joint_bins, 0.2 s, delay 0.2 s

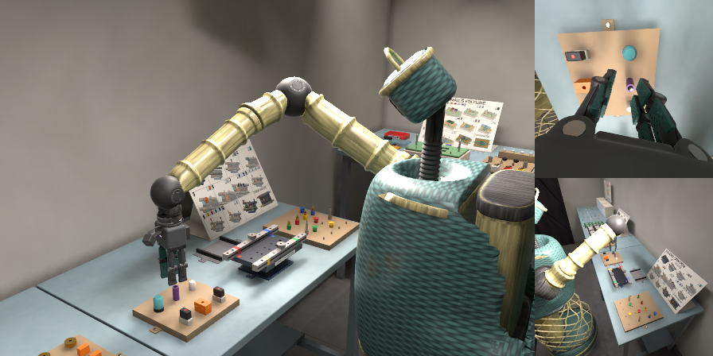R joints 123 -3 62 93 -54 -64 10, 625 263 93, -1 0 -100, 93 -37 -1, 35. Torso joints 574. Base. Camera -265 1153 783, 52 -79 -32, -83 -55 0

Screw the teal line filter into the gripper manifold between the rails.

122 124 130 121 125 126 115 81 128 128 128 128
